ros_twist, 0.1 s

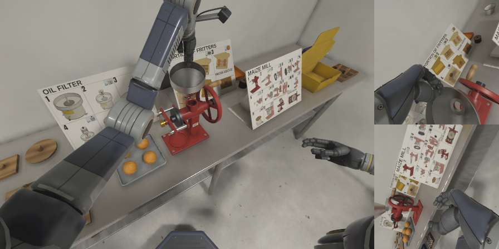R 421 -448 980, 13 99 -8, 84 -16 -53, 42, tips 15 18 124, 24 75 125, 6 76 125, -10 40 66, -21 39 59. L 653 -5 1181, -2 1 -100, -100 -1 1, 0, tips 16 -39 125, 24 -50 125, 6 -51 125, -10 -43 56, -22 -42 51. Base. Head 0 50. Camera 111 -3 1477, 64 0 -77, 0 -100 0

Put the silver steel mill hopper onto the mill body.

right_twist: {linear: {x: 0.000, y: 0.000, z: 0.000}, angular: {x: 0.00, y: 0.00, z: 0.00}}
right_gripper: {position: 0.043}
right_thumb: {thumb_x: 0.000, thumb_y: 0.000, thumb_z: 0.000}
right_index: {index_x: 0.000, index_y: 0.000, index_z: 0.000}
right_middle: {middle_x: 0.000, middle_y: 0.000, middle_z: 0.000}
right_ring: {ring_x: 0.000, ring_y: 0.000, ring_z: 0.000}
right_little: {little_x: 0.000, little_y: 0.000, little_z: 0.000}
left_twist: {linear: {x: 0.011, y: -0.042, z: -0.043}, angular: {x: 0.00, y: 0.00, z: 0.00}}
left_gripper: {position: 0.000}
left_thumb: {thumb_x: 0.000, thumb_y: 0.000, thumb_z: 0.000}
left_index: {index_x: 0.000, index_y: 0.000, index_z: 0.000}
left_middle: {middle_x: 0.000, middle_y: 0.000, middle_z: 0.000}
left_ring: {ring_x: 0.000, ring_y: 0.000, ring_z: 0.000}
left_little: {little_x: 0.000, little_y: 0.000, little_z: 0.000}
cmd_vel: {linear: {x: 0.000, y: 0.000}, angular: {z: 0.00}}
head: {pan: 0.00, tilt: 0.00}
